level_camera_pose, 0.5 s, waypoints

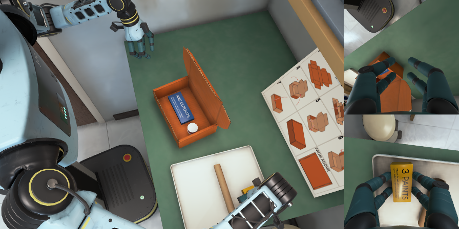R 232 878 100, 0 100 0, -94 0 -35, 38, tips 19 -27 131, 19 28 131, -19 28 131, -19 -27 131. L -129 744 612, 22 96 -16, 29 9 95, 24, tips 19 20 131, 19 -20 131, -19 -20 131, -19 20 131. Base. Camera 901, -4 90 43, 100 4 0
R558719275500600500406500465038t500500500i500500500m500500500r500500500 L468686403522596484529509595024t500500500i500500500m500500500r500500500 B500500500

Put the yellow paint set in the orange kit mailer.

R558719275500600500406500465019t500514496i500478493m500479494r500522493 L468686403522596484529509595025
